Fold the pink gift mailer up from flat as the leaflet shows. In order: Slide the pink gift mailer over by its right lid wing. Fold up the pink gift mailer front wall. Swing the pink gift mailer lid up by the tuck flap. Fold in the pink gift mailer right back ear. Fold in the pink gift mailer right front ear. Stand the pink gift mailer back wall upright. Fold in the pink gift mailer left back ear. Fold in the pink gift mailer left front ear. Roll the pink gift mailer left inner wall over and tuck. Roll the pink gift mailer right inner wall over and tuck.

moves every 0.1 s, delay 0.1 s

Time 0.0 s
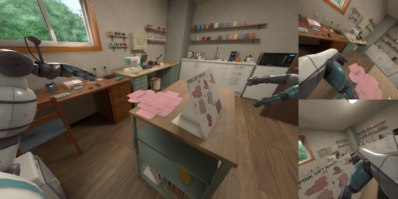C527 R608536343430544556544464582119t521486652i530630654m506630655e620605212 L421531387585544528538484409119t521513652i530370654m506370654e357605298 E536528

hold
E492500
E470501
E439502
E404503
E374504
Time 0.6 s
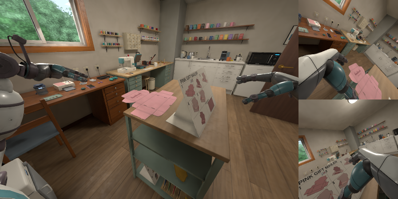C527 R597536352425544550536464586119t521486652i530630654m506630655e621605224 L407531380582544536546484413119t521513652i530370654m506370654e351605285 E530528

E353505
E344505
E346505
E361504
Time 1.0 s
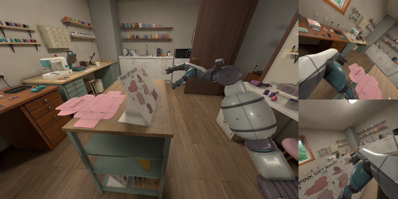C528 R517536387410544503486464592119t521486652i530630654m506630655e605604290 L341531311552544573585484450119t521513652i530370654m506370654e343605201 E499529

E386503
E421502
hold
hold
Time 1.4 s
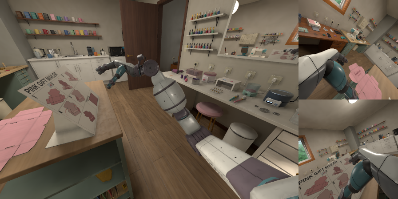C529 R435535377421544458442464573119t521486652i530630654m506630655e560604337 L320531224508544589599484499119t521513652i530370654m506370654e377604129 E469530

hold
hold
hold
hold
hold
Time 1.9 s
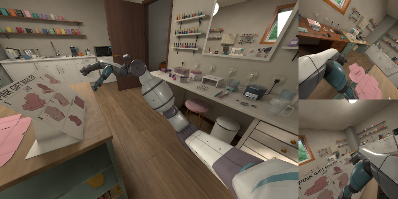C529 R425535373424544453437464569119t521486652i530630654m506630655e552604341 L321531212502544590599484505119t521513652i530370654m506370654e384604122 E465530

E492505
E470518
E438537
E412552
E403557
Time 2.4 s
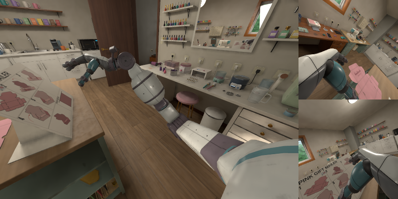C533 R407534363431544443428464560119t521486652i530630654m506630655e537602349 L325529189490544589597484519119t521513652i530370654m506370654e399602108 E457535

E419548
hold
hold
hold
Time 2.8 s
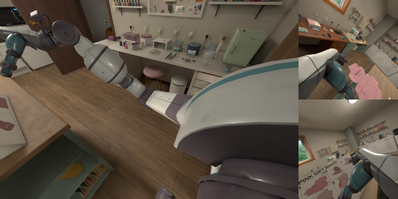C544 R370530331452544424413464534119t521486652i530630654m506630655e498599358 L346525141463544582586484548119t521513652i530370654m506370654e442599087 E439545

hold
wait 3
R500499500 L500499500
R500494500e501494500 L500494500e499496501
R501487500e501486500 L501488500e499490501
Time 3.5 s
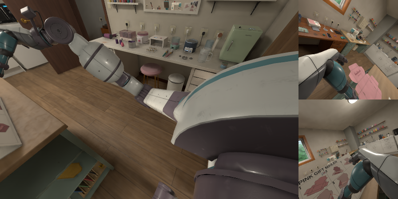C545 R368530330453544424413464533119t521486652i530630654m506630655e496598358 L347525139462544581586484549119t521513652i530370654m506370654e444599086 E438546

R501479500e502479500 L501481499e499483501
R501475499e501475500 L501476499e498478500
R500470500e500471501 L501470500e495474499
R500472500e500472500 L500472500500500500500e496475499
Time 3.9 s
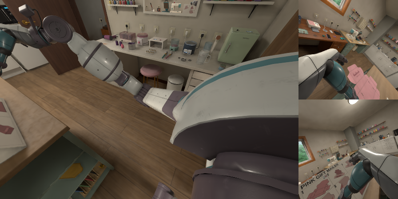C545 R367529330453544424413464533119t521486652i530630654m506630655e494597359 L346524139461544581586484549119t521513652i530370654m506370654e441599087 E438546

R500474500e500474500 L500474500e498476499
R500477500e501476499 L500477500e499478500
R500477500500500501500e501477499 L500477500e499479501
R500478500e502477499 L500478500e499480501
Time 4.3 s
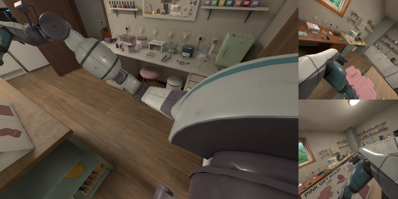C545 R365527331453544424413464533119t521486652i530630654m506630655e492596360 L344523140461544581586484549119t521513652i530370654m506370654e438598088 E438546

R500477500e501476499 L500477500e498479501
R500477500e501476499 L500477500e499479501
R500477500e501475499 L499476500e498478501
R500478500e501476498 L499478500e498479502
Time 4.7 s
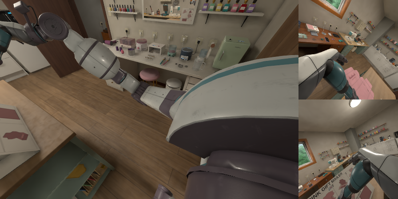C545 R363527332453544424413463533119t521486652i530630654m506630655e491596361 L342523141461544581586484549119t521513652i530370654m506370654e435599090 E438546

R500478500e501476498 L500478501e498479502
R500482500e502478497 L500481501e500482503
R499488501e504482497 L499487501e502486505
R499496501500500499500e503490497 Le501494504
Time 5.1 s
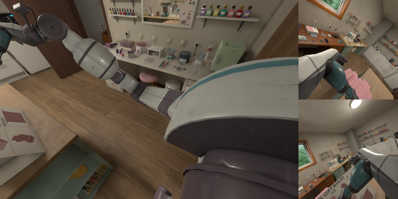C545 R361528334453544424413463533119t521486652i530630654m506630655e490596361 L340524143461544581586484549119t521513652i530370654m506370654e432600092 E438546

hold
hold
hold
hold
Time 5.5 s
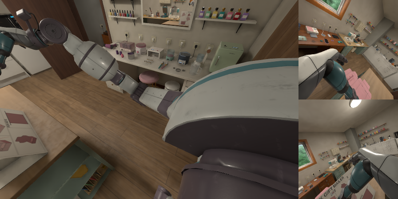C545 R359531334453544423413464533119t521486652i530630654m506630655e489597361 L339526144462544581586484549119t521513652i530370654m506370654e432602094 E438546

hold
R500500500
B500498501
B500497503
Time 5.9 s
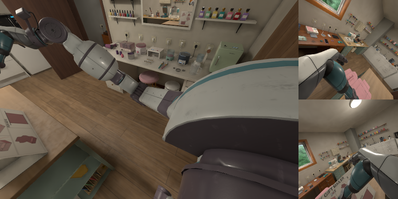C545 R359531334453544424413464533119t521486652i530630654m506630655e489597361 L339526144461544581586484549119t521513652i530370654m506370654e432602094 E438546

B500495505
B500494506
B500493506
B500492507
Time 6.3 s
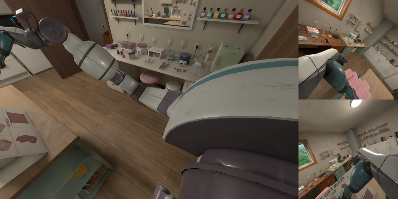C545 R359531334453544424413464533119t521486652i530630654m506630655e489597361 L339526144461544581586484549119t521513652i530370654m506370654e432602094 E438546

B500491509
B501490510
B501489510
B500489510
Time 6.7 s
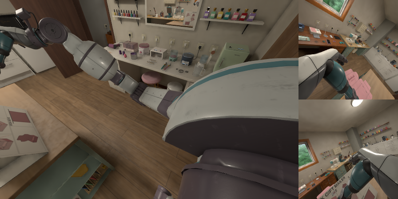C545 R359531334453544424413464533119t521486652i530630654m506630655e489597361 L339526144461544581586484549119t521513652i530370654m506370654e432602094 E438546

B500489510
B500489510
B501489510
B500490510
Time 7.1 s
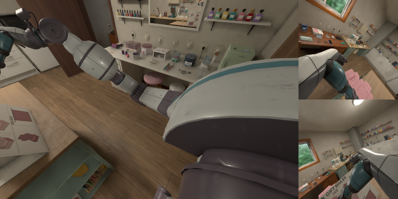C545 R359531334453544424413464533119t521486652i530630654m506630655e489597361 L339526144461544581586484549119t521513652i530370654m506370654e432602094 E438546

B500490509
B500491509
B501492508
B500493507
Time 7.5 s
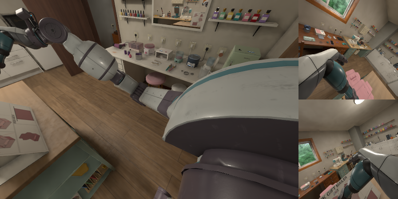C545 R359531334453544424413464533119t521486652i530630654m506630655e489597361 L339526144461544581586484549119t521513652i530370654m506370654e432602094 E438546

B500494505
B500496504
B500497502
hold
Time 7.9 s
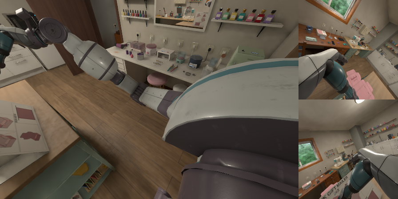C545 R359531334453544424413464533119t521486652i530630654m506630655e489597361 L339526144461544581586484549119t521513652i530370654m506370654e432602093 E438546

hold
hold
hold
hold
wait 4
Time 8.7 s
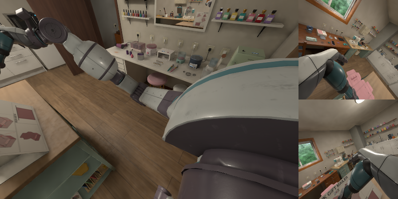C545 R359531334453544424413464533119t521486652i530630654m506630655e489597361 L339526144461544581586484549119t521513652i530370654m506370654e432602094 E438546

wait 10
E494503
E474513
E448526
E430535
E432534
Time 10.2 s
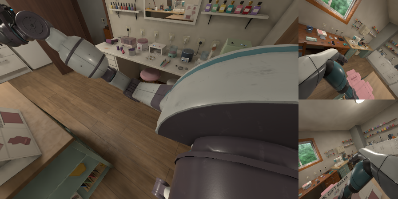C548 R349530319462544419409464523119t521486652i530630654m506630655e475596360 L350525127452544576579484559119t521513652i530370654m506370654e448601088 E432549

hold
hold
hold
hold
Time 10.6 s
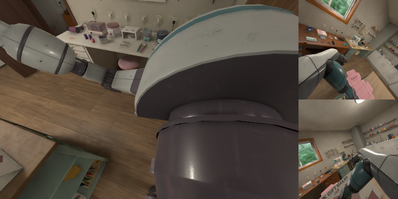C554 R335528291479544413407464505119t521486652i530630654m506630655e450595356 L373523103439544566566484573119t521513652i530370654m506370654e477599083 E420555

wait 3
E503500
E519498
E546495
E581490
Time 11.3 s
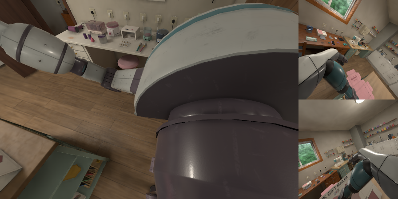C554 R335528292478544413407464506119t521486652i530630654m506630655e452595356 L372523104439544566567484572119t521513652i530370654m506370654e476599084 E421555

E613486
E639483
E654481
E659481
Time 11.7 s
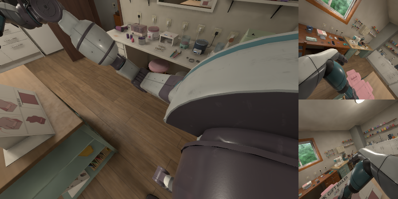C551 R369529348446544428416464541119t521486652i530630654m506630655e501595363 L331524160469544584590484541119t521513652i530370654m506370654e419600102 E443552

E652482
E634484
E607487
E571491
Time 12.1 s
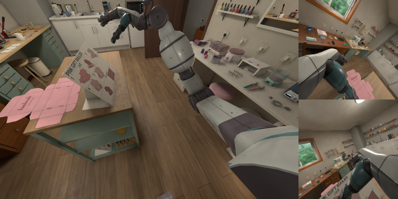C547 R462530400414544474456464583119t521486652i530630654m506630655e576597333 L319525271525544586597484480119t521513652i530370654m506370654e356601172 E480548

hold
hold
hold
hold
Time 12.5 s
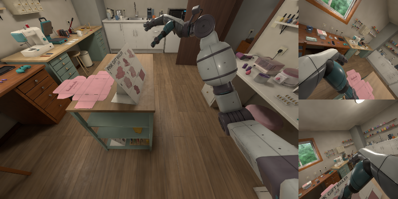C545 R503531402410544495478464591119t521486652i530630654m506630655e598597310 L334526311545544578589484457119t521513652i530370654m506370654e345602206 E494546

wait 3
B501499500
B502497500
B504493500
B506489500
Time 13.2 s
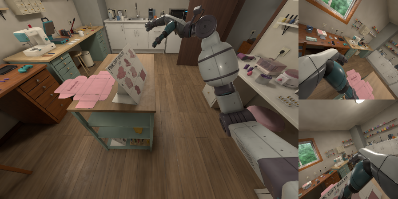C545 R504531402410544496478464591119t521486652i530630654m506630655e599597310 L334526312545544578589484457119t521513652i530370654m506370654e345602207 E494546

B508485500
B510482500
B512479501
B514476501
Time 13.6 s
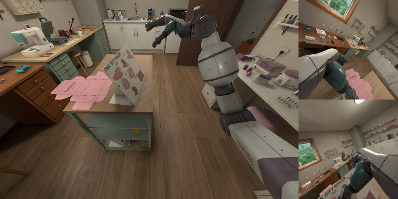C545 R504531402410544496478464591119t521486652i530630654m506630655e599597310 L334526312546544578589484457119t521513652i530370654m506370654e345602207 E494546

B516472501
B517469500
B519467500
B520466500
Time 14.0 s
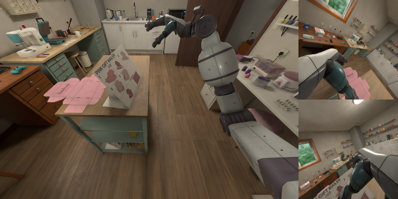C545 R504531402411544496478464591119t521486652i530630654m506630655e599597310 L334526312546544578589484457119t521513652i530370654m506370654e345602207 E494546

B521464501
B522462501
B523460501
B523459500
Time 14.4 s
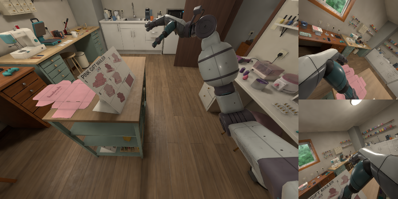C545 R504531402411544496478464591119t521486652i530630654m506630655e599597310 L334526312546544578589484457119t521513652i530370654m506370654e345602207 E494546

B523458500
B524458500
B524458501
B524459501
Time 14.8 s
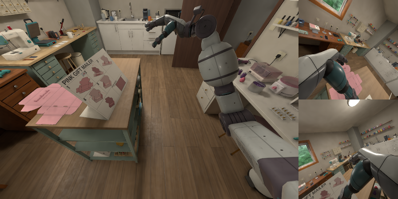C545 R504531402410544496478464591119t521486652i530630654m506630655e598597310 L334526312545544578589484457119t521513652i530370654m506370654e345602207 E494546

B523459501
B523460501
B522461501
B521463500
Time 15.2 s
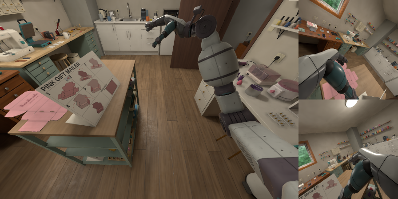C545 R504531402410544496478464591119t521486652i530630654m506630655e599597310 L334526312545544578589484457119t521513652i530370654m506370654e345602207 E494546

B520465500
B519467500
B517469501
B516472501
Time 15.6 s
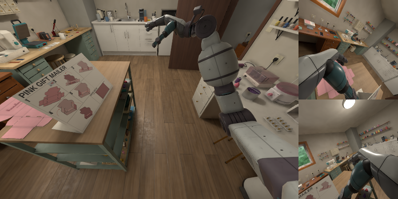C545 R504531402410544496478464591119t521486652i530630654m506630655e598597310 L334526312545544578589484457119t521513652i530370654m506370654e345602207 E494546

B514475501
B512479500
B510482500
B509485500
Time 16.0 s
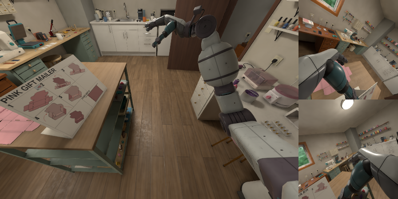C545 R504531402410544496478464591119t521486652i530630654m506630655e598597310 L334526312545544577589484457119t521513652i530370654m506370654e345602207 E494546

B507488500
B505492500
hold
B501498501
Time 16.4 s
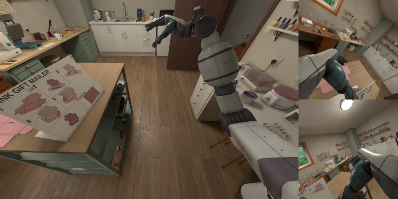C545 R504531402410544496478464591119t521486652i530630654m506630655e598597310 L334526312545544577589484457119t521513652i530370654m506370654e345602207 E494546

B501498503
B503495506
B506492509
B508488513
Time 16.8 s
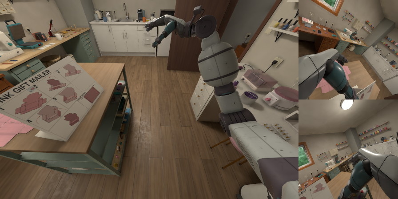C545 R504531402410544496478464591119t521486652i530630654m506630655e599597310 L334526312546544578589484457119t521513652i530370654m506370654e345602208 E494546

B509486516
B511484519
B513482521
B515479524
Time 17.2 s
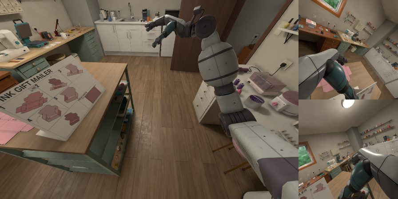C545 R504531402410544496478464591119t521486652i530630654m506630655e598597310 L334526312545544577589484457119t521513652i530370654m506370654e345602207 E494546

B516477527
B518475530
B519473533
B521470535
